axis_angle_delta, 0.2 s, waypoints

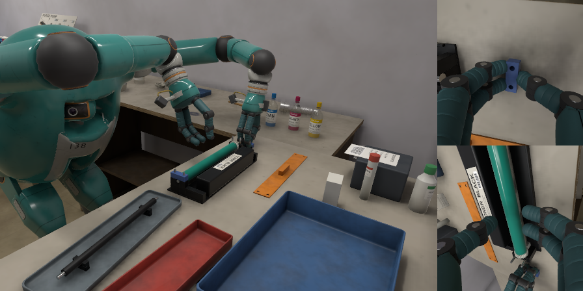R 495 63 85, 56 0 -83, -82 16 -55, 27, tips 0 -23 145, 12 21 146, -12 22 146. L 529 253 18, -2 -17 -98, 0 99 -17, 7, tips 0 15 143, 12 -10 147, -12 -10 147. Camera 910 -567 379, -47 79 -39, 85 52 5

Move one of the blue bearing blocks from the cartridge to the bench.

right position: 1.2 -5.5 0.8; rotation: 0.51 0.40 -0.76 34.6; gripper: 2.8; thumb: 0.0 0.0 0.0; index: 0.0 0.1 0.1; middle: 0.0 0.1 0.1
left position: 0.0 0.0 0.0; rotation: -0.57 -0.81 0.13 0.1; gripper: 0.1; thumb: 0.0 -3.5 -2.3; index: 0.0 3.3 -2.1; middle: 0.0 3.2 -2.0
